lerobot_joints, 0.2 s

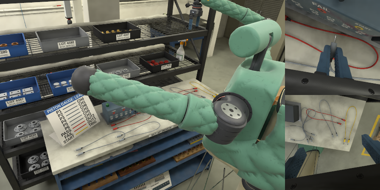R joints 159 76 -135 105 -70 108 -154, 600 -587 553, 0 0 -100, 0 -100 0, 110. L joints 104 27 -127 119 -117 55 -89, 675 23 86, 33 -7 -94, -20 -98 0, 11. Torso joints 787. Camera -21 901 957, 49 -68 -55, -80 -60 3
{"right_j1.pos": 159.3, "right_j2.pos": 75.7, "right_j3.pos": -134.9, "right_j4.pos": 105.1, "right_j5.pos": -70.2, "right_j6.pos": 108.3, "right_j7.pos": -153.7, "right_grip.pos": 100, "left_j1.pos": 104.3, "left_j2.pos": 26.8, "left_j3.pos": -126.9, "left_j4.pos": 119.4, "left_j5.pos": -117.4, "left_j6.pos": 55.3, "left_j7.pos": -89.0, "left_grip.pos": 10, "t1.pos": 787.4}

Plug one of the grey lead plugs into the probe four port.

{"right_j1.pos": 159.3, "right_j2.pos": 75.8, "right_j3.pos": -135.0, "right_j4.pos": 105.0, "right_j5.pos": -70.4, "right_j6.pos": 108.3, "right_j7.pos": -153.9, "right_grip.pos": 100, "left_j1.pos": 101.0, "left_j2.pos": 29.9, "left_j3.pos": -126.0, "left_j4.pos": 116.8, "left_j5.pos": -118.7, "left_j6.pos": 52.0, "left_j7.pos": -102.0, "left_grip.pos": 0, "t1.pos": 787.8}
